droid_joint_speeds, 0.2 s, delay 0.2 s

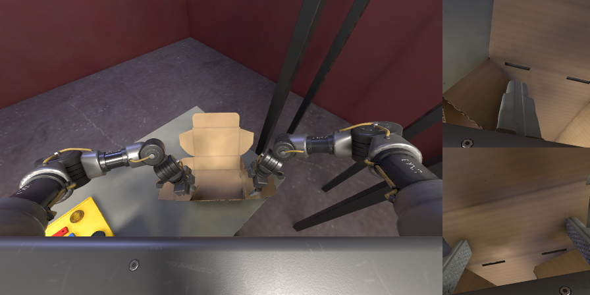R joints 64 28 -109 95 -46 -18 57, 425 -139 17, -1 25 -97, -100 -2 0, 109. L joints 48 32 -83 105 -65 -29 59, 381 127 45, -1 -29 -96, 100 2 -2, 0. Torso joints 880. Base. Head 0 56. Camera 119 1 764, 56 0 -83, 0 -100 0

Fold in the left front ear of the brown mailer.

[0.01, 0.00, 0.00, 0.01, -0.01, 0.00, 0.01, 0.00, 0.20, -0.30, -0.46, -0.03, 0.01, 0.02, 0.43, 0.99, -0.003, 0.000, 0.000, 0.00, 0.00, 0.00]
